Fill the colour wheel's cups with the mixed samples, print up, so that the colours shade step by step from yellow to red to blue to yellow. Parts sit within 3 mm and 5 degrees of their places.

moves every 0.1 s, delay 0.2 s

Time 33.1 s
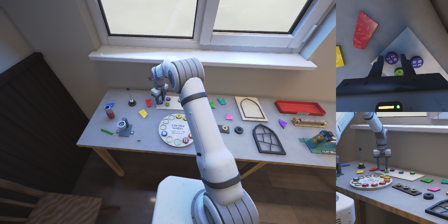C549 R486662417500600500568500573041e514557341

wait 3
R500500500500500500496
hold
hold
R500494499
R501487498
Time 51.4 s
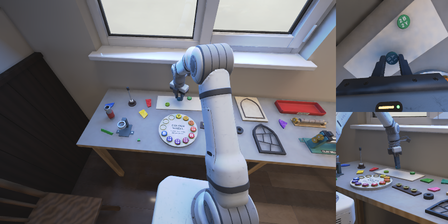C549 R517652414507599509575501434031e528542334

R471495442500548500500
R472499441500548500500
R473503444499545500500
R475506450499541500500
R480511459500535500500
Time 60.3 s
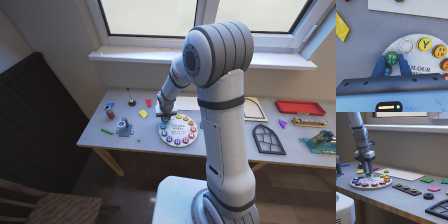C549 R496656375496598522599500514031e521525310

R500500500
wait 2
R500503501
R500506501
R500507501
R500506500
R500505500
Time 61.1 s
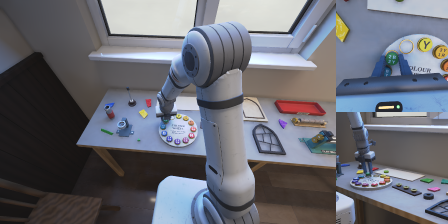C549 R496657375496598522599501514031e520526312

R500503500
R500501500
hold
R500500500
hold
R500500500500500500510
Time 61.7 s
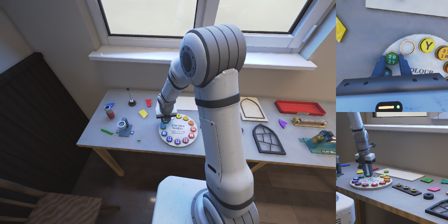C549 R496659375496598522599501514031e520527313

hold
hold
hold
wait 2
R500493500
R500486501500499500500
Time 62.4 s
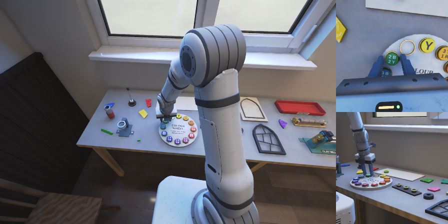C549 R496659375496598522599501514041e520527313

R500480509500496500500
R501479519498494500500
R503483536494490499500
R504491551491488498500
R504502558489487497500
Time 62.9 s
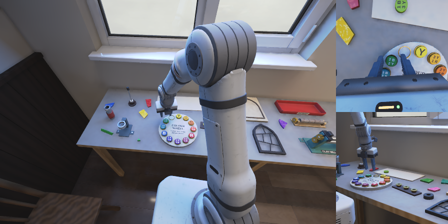C549 R496650384495598518597501524041e522526313

R504509556490487496500
R503515546492489497500
R502518534495491498500
R501517520498494499500
R501514510500496499500
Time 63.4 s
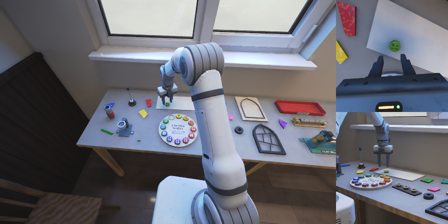C549 R498654409498600501590501543041e521542332

R501508503
R500503500501499500500
hold
hold
R499503500
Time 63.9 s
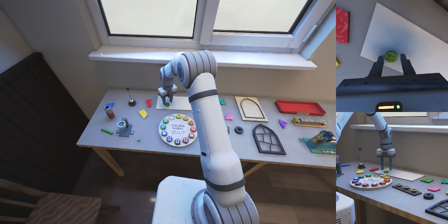C549 R498659413500600500588500548041e520550338

R498507499
R499507498
R500504499
hold
hold
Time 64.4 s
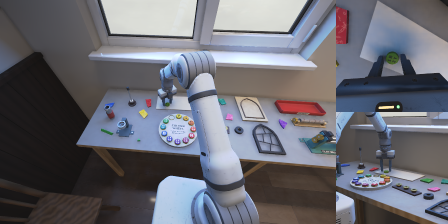C549 R498662412499600500588500548041e520551339

R500499500500500500487
hold
hold
hold
hold
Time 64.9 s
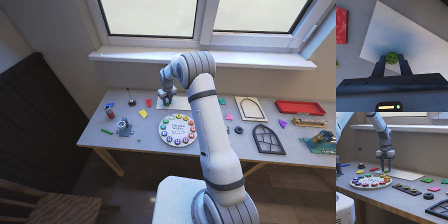C549 R498662412499600500588500548031e520551339

R500500500500500500496
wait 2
R500494500
R500487499500502500500
R500484497500510500500
R501485493500519500500
R503485486500529500500
R505485479500536500500
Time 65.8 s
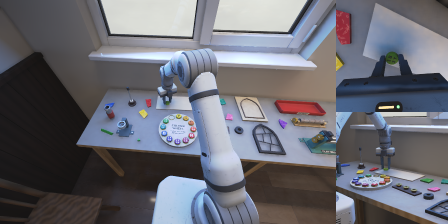C549 R498657411499600500592500538031e520548337

R506487473500541500500
R507491469500545499500
R508494467500546499500
R508497467500546500500
R507501469500544500500
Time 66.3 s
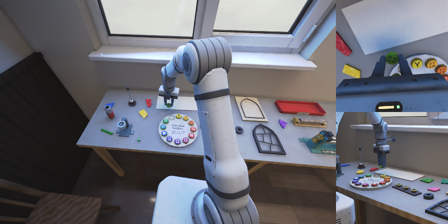C549 R501650398500600501594500466031e522538328

R506505473499540500500
R504508479500533500500
R504510485500527500500
R502509491500520499500
R501508496500513499500
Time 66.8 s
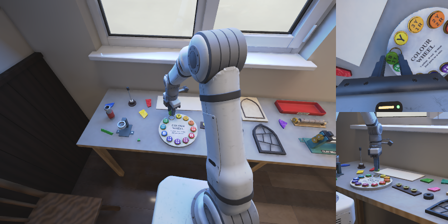C549 R504653383500600501544501410031e524530319

R500505499500506500500
R500501500
hold
hold
hold
hold
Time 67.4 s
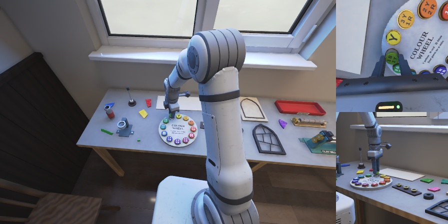C549 R505656382500600501533501406031e524531320

hold
R500504500
R501507500
R501508499
R500506499
R500505500
R500503500
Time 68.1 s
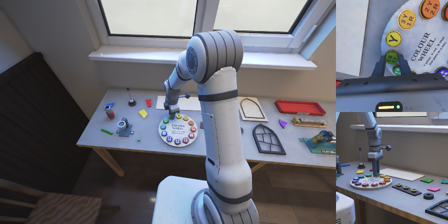C549 R505658382500600501533501406031e524532321

R500501500
hold
R500500500
hold
R500500500500500500510
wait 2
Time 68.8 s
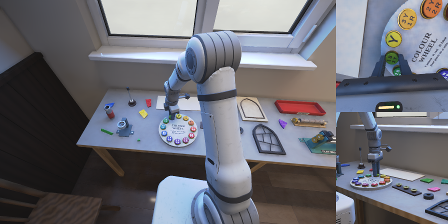C549 R505659382500600501533501406031e523533322

hold
hold
hold
R500493500
R500485499
R500471496
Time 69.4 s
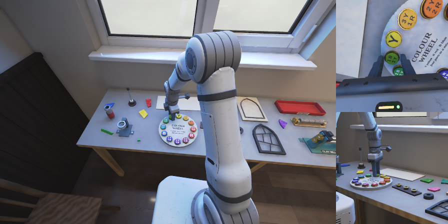C549 R505659382500600501533501406041e523533322

R499461492500500500540
R499454486500500500540
R498456482499500500540
R499465486499500500540
R499476493500500500540
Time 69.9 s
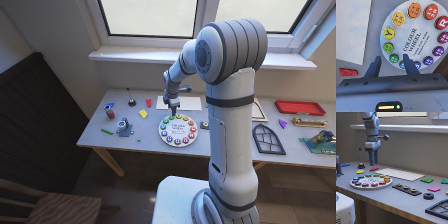C549 R505641378500600501533501406057e526524311

R500488498500500500540
hold
hold
R500501500
hold
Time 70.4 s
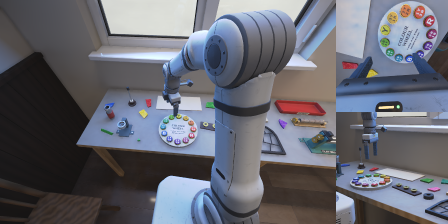C549 R504632375500600501533501406102e528520303

hold
hold
hold
hold
hold
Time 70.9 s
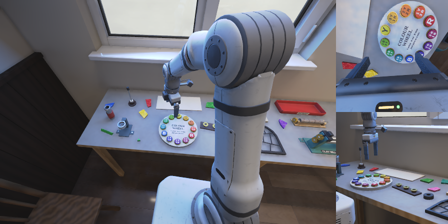C549 R504632375500600501533501406110e528520303

hold
hold
hold
hold
hold
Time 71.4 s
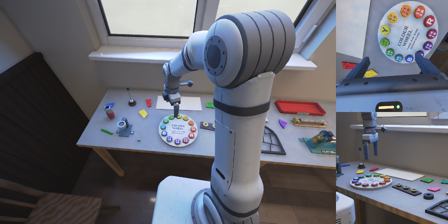C549 R504632375500600501533501406110e528520303

done
